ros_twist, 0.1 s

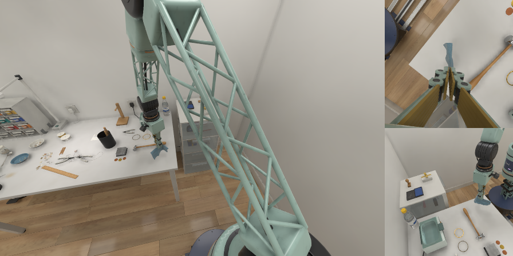R 677 315 143, 0 1 -100, 84 55 0, 1. Camera 62 194 829, 73 -14 -67, -19 -98 0

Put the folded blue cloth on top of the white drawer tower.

twist: {linear: {x: 0.068, y: -0.129, z: 0.092}, angular: {x: 0.00, y: -0.02, z: 1.22}}
gripper: {position: 0.000}
